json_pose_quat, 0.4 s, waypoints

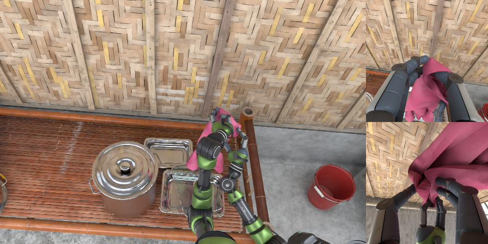R 688 102 581, 91 23 35, -1 85 -52, 35, tips 0 -26 145, 12 25 146, -12 26 146. L 719 183 678, 97 8 -22, 9 -100 0, 0, tips 0 5 146, 12 -5 147, -12 -3 148. Camera -176 384 1783, 60 -3 -80, 4 -100 7
{"right": {"position": [0.688, 0.102, 0.581], "rotation": [0.809, -0.232, 0.520, -0.143], "gripper": 0.035, "thumb": [0.000, -0.026, 0.145], "index": [0.012, 0.025, 0.146], "middle": [-0.012, 0.026, 0.146]}, "left": {"position": [0.719, 0.183, 0.678], "rotation": [0.026, -0.782, -0.036, -0.622], "gripper": 0.000, "thumb": [0.000, 0.005, 0.146], "index": [0.012, -0.005, 0.147], "middle": [-0.012, -0.003, 0.148]}}

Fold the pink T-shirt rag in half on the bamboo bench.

{"right": {"position": [0.690, 0.104, 0.580], "rotation": [0.808, -0.230, 0.522, -0.146], "gripper": 0.000, "thumb": [0.000, -0.002, 0.138], "index": [0.012, 0.004, 0.141], "middle": [-0.012, 0.005, 0.142]}, "left": {"position": [0.718, 0.182, 0.678], "rotation": [0.025, -0.783, -0.031, -0.621], "thumb": [0.000, -0.025, 0.126], "index": [0.012, 0.020, 0.134], "middle": [-0.012, 0.022, 0.133]}}
